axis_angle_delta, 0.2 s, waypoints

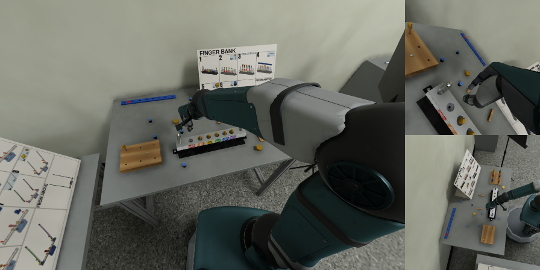R 437 275 922, 0 0 -100, 82 57 0, 8, tips 15 31 124, 16 63 126, 6 44 71. Base. Head 5 53. Camera 14 178 1424, 61 5 -79, 8 -100 0

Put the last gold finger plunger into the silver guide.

position: 0.5 5.3 0.6; rotation: 0.11 0.01 0.99 4.5; gripper: 0.9; thumb: 0.0 -0.1 0.0; index: -0.1 0.0 0.0; middle: 0.0 0.0 0.2
